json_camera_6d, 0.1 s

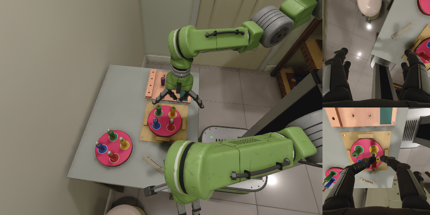R 60 -25 670, -1 59 80, 99 11 -7, 9, tips 19 -7 146, 18 18 150, -18 96 134, -18 -85 142. L 52 223 486, 1 51 86, -26 -83 50, 126, tips 18 74 147, 18 -74 147, -18 -74 147, -18 74 147. Base. Camera 696, -1 -51 -86
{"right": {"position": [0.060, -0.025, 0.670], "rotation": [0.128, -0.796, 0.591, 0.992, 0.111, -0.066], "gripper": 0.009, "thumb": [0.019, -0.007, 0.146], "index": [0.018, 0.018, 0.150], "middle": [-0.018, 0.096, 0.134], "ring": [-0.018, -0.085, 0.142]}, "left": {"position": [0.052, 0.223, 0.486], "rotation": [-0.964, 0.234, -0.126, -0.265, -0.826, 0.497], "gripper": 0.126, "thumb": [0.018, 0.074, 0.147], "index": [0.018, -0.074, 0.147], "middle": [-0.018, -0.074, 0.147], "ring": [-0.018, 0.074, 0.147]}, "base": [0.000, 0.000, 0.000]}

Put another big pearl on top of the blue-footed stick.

{"right": {"position": [0.066, -0.039, 0.676], "rotation": [0.262, -0.720, 0.643, 0.964, 0.229, -0.137], "gripper": 0.000, "thumb": [0.019, -0.003, 0.144], "index": [0.018, 0.015, 0.150], "middle": [-0.018, 0.096, 0.134], "ring": [-0.018, -0.087, 0.141]}, "left": {"position": [0.052, 0.223, 0.486], "rotation": [-0.964, 0.233, -0.126, -0.265, -0.826, 0.498], "gripper": 0.126, "thumb": [0.018, 0.074, 0.147], "index": [0.018, -0.074, 0.147], "middle": [-0.018, -0.074, 0.147], "ring": [-0.018, 0.074, 0.147]}, "base": [0.000, 0.000, 0.000]}
